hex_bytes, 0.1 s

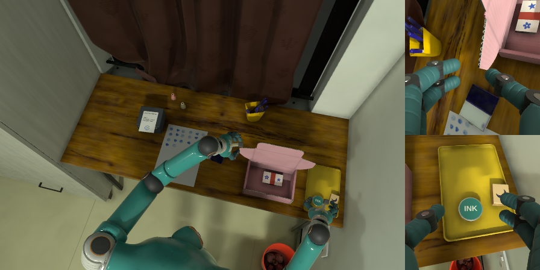R 446 1314 296, 34 69 63, 92 -13 -36, 67, tips 0 -43 146, 12 41 147, -12 41 146. L 96 1192 512, 50 80 34, -1 40 -92, 29, tips 0 24 146, 12 -23 146, -12 -23 146. Base. Camera 2242, -4 90 43, 100 4 0

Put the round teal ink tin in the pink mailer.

7D37F486D8008008007F98008197FE8007DB8008007E9800800800800800800800C25800800800800800800800800800800800800
